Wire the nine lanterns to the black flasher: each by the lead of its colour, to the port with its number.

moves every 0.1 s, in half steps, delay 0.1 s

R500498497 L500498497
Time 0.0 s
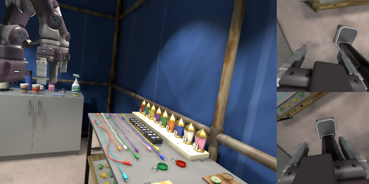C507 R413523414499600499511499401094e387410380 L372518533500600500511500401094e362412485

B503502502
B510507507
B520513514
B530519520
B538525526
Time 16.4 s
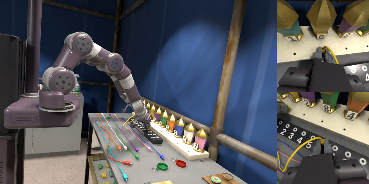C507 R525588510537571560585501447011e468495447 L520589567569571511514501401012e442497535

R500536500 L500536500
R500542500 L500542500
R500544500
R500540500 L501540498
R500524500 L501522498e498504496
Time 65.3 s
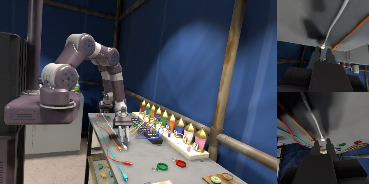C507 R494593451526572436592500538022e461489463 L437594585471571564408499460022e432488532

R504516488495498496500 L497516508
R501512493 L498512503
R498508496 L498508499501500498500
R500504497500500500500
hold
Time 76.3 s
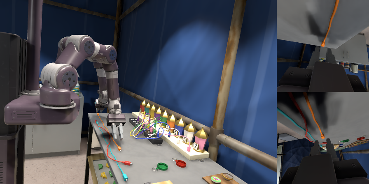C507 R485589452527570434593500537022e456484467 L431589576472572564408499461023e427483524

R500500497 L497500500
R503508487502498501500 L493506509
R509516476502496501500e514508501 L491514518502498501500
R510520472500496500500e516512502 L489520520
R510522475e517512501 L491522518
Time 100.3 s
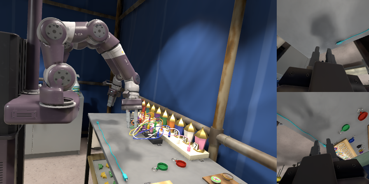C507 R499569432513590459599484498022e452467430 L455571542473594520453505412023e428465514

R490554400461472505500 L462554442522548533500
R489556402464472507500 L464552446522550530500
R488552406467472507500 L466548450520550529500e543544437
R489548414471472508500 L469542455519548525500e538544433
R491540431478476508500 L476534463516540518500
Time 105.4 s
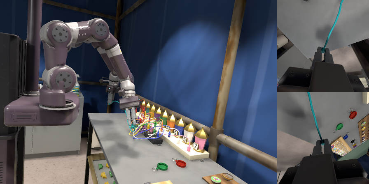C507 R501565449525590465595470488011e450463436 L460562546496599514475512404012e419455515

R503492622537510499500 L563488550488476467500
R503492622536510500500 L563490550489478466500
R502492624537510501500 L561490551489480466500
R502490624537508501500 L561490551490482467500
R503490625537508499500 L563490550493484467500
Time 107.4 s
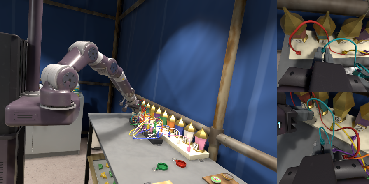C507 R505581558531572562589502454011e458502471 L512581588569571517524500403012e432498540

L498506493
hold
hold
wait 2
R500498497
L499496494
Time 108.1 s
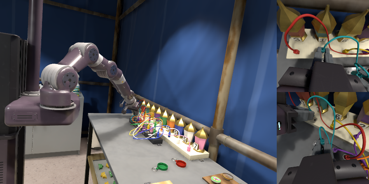C507 R505582558531572562589502454011e458503471 L512582588568571516523500403012e432499540

hold
hold
hold
R498506496 L500508497
R498514496 L500516497
R500512497 L500512497
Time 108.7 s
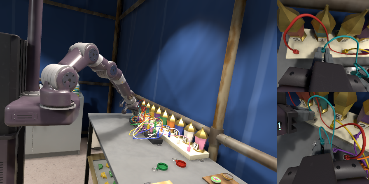C507 R504584558531572562589502454011e458504471 L512584587568571516523500403012e432501540

R500506497 L500508497
R498508496 L500506497
R498510499 L497510498
R498516499 L497516498
R500524497 L497524498
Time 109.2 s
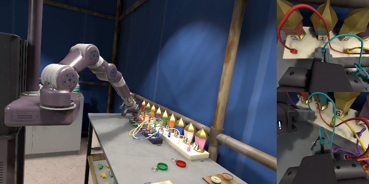C507 R505587558531572563589502454011e459507471 L512587587569571517523500403012e432504540

R500536497 L500534497
R500546497496500502500 L500544497
R498542499 L500542497
R498532499 L501534498
R498518499 L500518497
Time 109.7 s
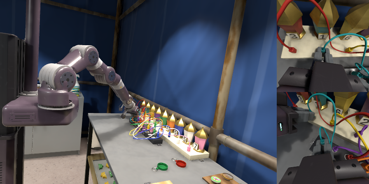C507 R505589558533569564589501454011e459511471 L512589587571569518523501403012e432508540

R498504499 L500504497
R498500499 L500502497
hold
hold
R498500499500500500512 L498502499500500500512
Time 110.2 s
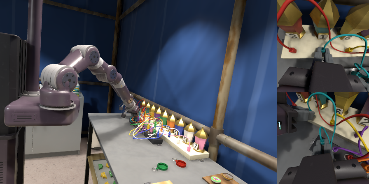C507 R505588558531572562589501454011e459508471 L512589587569571517523500403012e432505540

hold
hold
hold
R498482493 L495480493
R494458488 L489458494
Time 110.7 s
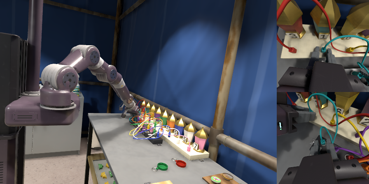C507 R504589558531572562589501454023e458507471 L512589587569571516523500403024e432504540

R491430480499502502500 L482432494499500502500
R488406473498502503500 L475410490498500506500
R488398460495502506500 L466402488494500513500
R493408441491504511500 L454406487490498523500
R501432422489508514500 L434424486489496530500
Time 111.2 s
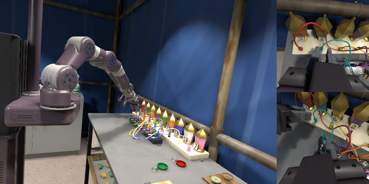C507 R502567551530574560588503453023e456483463 L505567586564576515524499403024e428480538

R510460403486510514500 L414450486488496531500
R514480392486510514500 L406468484490496528500
R513488387486510514500 L404478483493496525500
R514490386486510514500 L418484484496496518500
R515492384488512516500 L440488488497498510500
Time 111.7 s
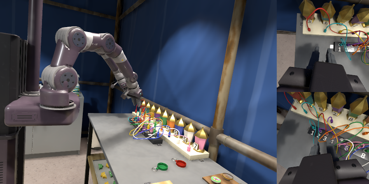C507 R505558524524584549583509444023e455470448 L483556582544589510528497404024e419462534

R515492384489512514500 L462494493498498506500
R515492387488510511500 L482496496
R516494390490510510500
R514494396492508507500
R511494412495506503500
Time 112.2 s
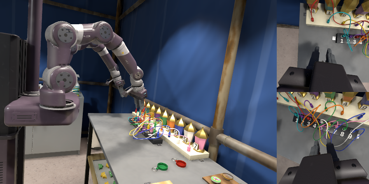C507 R509556497519590540576512436023e454464436 L476555581541591510529497404024e416461533

R507496434495504503500
R502496458e502486488 Le500502500
R502498481
hold
hold
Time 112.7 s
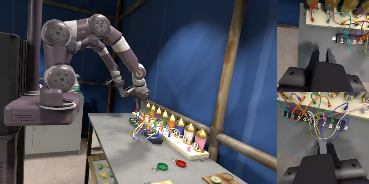C507 R511555482518591537574512434023e453461430 L476555581541591510529497404024e416461533

hold
R497498498
hold
L498498499
L497498500
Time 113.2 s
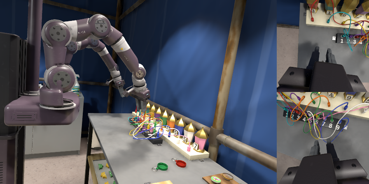C507 R510555482518591537574512434023e453461430 L476555581541591510529497404024e416461533

hold
hold
hold
hold
hold
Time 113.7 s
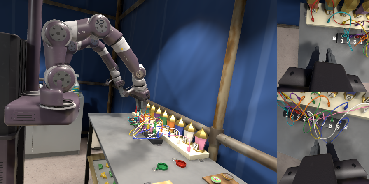C507 R510555482518591537574512434023e453461430 L476555581541591510529497404024e416461533

hold
hold
hold
hold
hold
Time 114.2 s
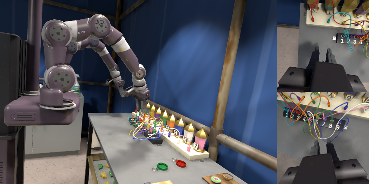C507 R510555482518591537574512434023e453461430 L476555581541591510529497404024e416461533

done
